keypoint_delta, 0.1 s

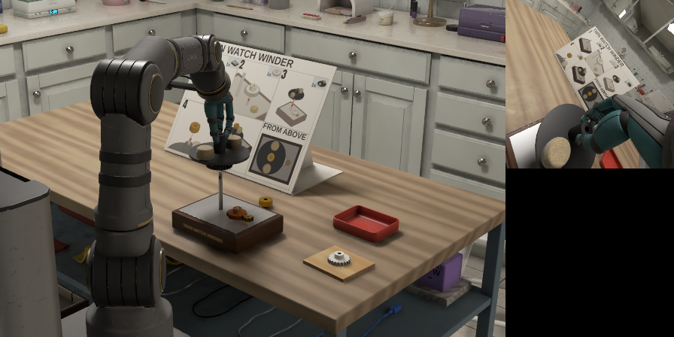R -62 532 1520, 0 100 0, 38 0 93, 16, tips 13 25 104, 21 52 105, 5 53 105. Base. Camera 732, 0 37 93, 100 0 0

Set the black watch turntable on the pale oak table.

R500496500506500514494500486t502519493i498490496m500490496 B500500500
